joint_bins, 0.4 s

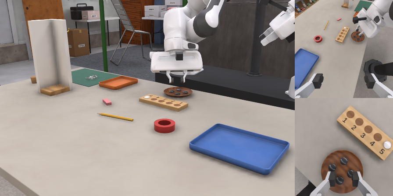R joints 88 48 -55 109 85 34 115, 606 48 61, 32 34 -88, 73 -68 0, 29. L joints -8 -9 -4 137 61 55 67, 570 361 239, 34 -67 -66, -89 -46 1, 80. Camera 1465 752 366, -66 -67 -32, -71 71 -2

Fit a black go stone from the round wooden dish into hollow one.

118 139 137 116 134 126 127 94 128 128 128 128 128 128 128 255
